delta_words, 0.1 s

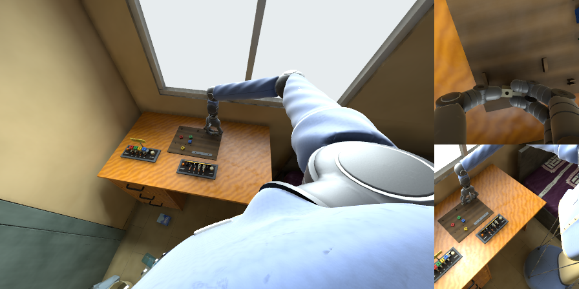R -30 876 766, 0 100 0, -88 0 47, 13, tips 0 -19 159, 15 16 160, -15 17 160. Base. Head -30 53. Camera 1666, 0 80 60, 100 0 0

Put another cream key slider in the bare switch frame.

R left 16 up 10 near 38 ccw 14 close 13t500502499i500499500m500498499 B500500500
